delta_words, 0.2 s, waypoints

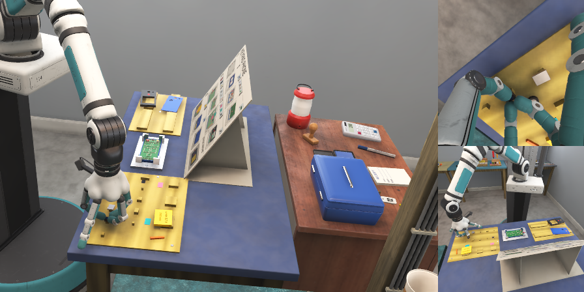R -191 774 894, 0 100 0, 100 0 -1, 8, tips 0 -12 133, 106 -34 135, 7 10 133, -8 10 133, -108 -35 133. Base. Camera 786, 6 51 86, 99 -12 0

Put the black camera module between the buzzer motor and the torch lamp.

R down 1 close 8t500502498i499500501m499498499r501498499l501500500 B500500500
